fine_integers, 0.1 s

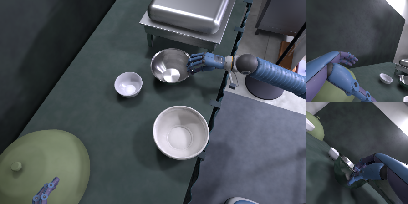R 718 -528 874, 69 12 -71, 70 12 70, 15, tips 15 25 144, 23 55 142, 6 55 141, -11 59 138. L 840 124 1108, 7 -86 -50, -94 11 -31, 116, tips 15 27 139, 23 -111 142, 6 -111 142, -11 -111 137. Camera 611 72 1702, 23 -41 -88, -92 -38 -6
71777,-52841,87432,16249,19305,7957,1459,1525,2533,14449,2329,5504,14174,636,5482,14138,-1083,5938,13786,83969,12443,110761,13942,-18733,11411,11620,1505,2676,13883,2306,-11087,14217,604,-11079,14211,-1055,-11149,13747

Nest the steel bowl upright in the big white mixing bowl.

71517,-52236,88944,16103,19505,7953,0,1639,5383,14251,2046,4144,13605,599,4865,13873,-1061,5402,13593,83958,12458,110764,13934,-18731,11428,11620,1505,2676,13883,2307,-11087,14217,604,-11079,14211,-1055,-11148,13747
